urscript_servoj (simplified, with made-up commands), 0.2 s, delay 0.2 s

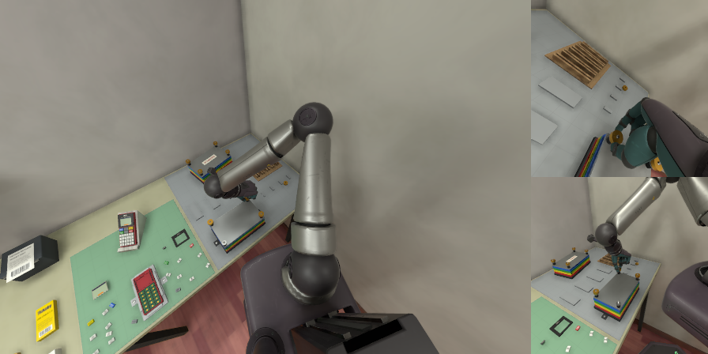R joints 17 57 63 117 96 -88 -22, 430 96 955, 0 0 -100, 38 -93 0, 8, tips 12 31 123, 15 62 125, 7 45 63, -10 43 56, -22 42 50. Torso joints 763. Base. Camera 14 133 1641, 58 -17 -80, -28 -96 0
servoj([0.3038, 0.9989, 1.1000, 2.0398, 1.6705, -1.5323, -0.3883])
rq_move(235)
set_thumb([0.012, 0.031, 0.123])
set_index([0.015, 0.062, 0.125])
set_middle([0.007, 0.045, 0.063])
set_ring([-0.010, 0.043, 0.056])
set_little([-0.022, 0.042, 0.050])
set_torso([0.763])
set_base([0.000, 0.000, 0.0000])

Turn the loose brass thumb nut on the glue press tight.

servoj([0.2777, 1.0179, 1.0885, 1.9675, 1.7714, -1.5789, -0.2831])
rq_move(255)
set_thumb([0.026, 0.060, 0.112])
set_index([0.020, 0.037, 0.114])
set_ring([-0.011, 0.043, 0.056])
set_base([0.000, 0.000, 0.0001])
